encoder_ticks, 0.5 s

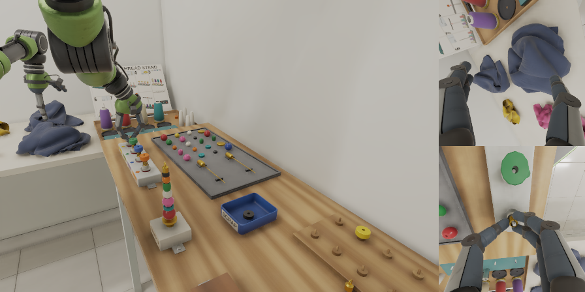R joints -41 27 53 -35 -73 -98, 526 108 63, -8 5 -100, -84 54 9, 3, tips 0 -12 145, 12 10 147, -12 6 147. L joints 28 8 94 -6 -108 -8, 520 467 148, 49 27 -83, -80 -25 -55, 126, tips 0 75 145, 12 -74 147, -12 -74 147. Torso joints 812. Base. Camera -157 -542 419, 84 37 -40, 41 -91 1
1577,2355,2656,1651,1218,938,3,0,-12,145,12,10,147,-12,6,147,2363,2143,3117,1976,823,1956,126,0,75,145,12,-74,147,-12,-74,147,812,0,0,2048

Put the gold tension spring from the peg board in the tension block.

1581,2329,2764,1662,1151,890,40,0,-26,145,12,30,146,-12,31,146,2363,2143,3117,1976,823,1956,126,0,75,145,12,-74,147,-12,-74,147,812,0,0,2048
